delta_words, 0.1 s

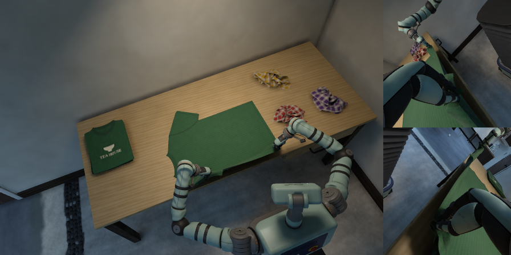R 378 1511 721, 0 100 0, -93 0 -35, 0, tips 12 29 105, 18 41 105, 7 43 106. L -51 1423 519, 1 100 -1, -94 0 -35, 0, tips 12 -30 106, 18 -43 106, 2 -43 106. Base. Camera 2394, -8 86 50, 100 9 0

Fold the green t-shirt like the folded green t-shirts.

R left 5 up 5 away 13 tipaway 0 open 1t505533483i498480489m497489494 L left 11 up 15 away 31 tipaway 0 close 1t505464482i497522488m502513493 B500500500
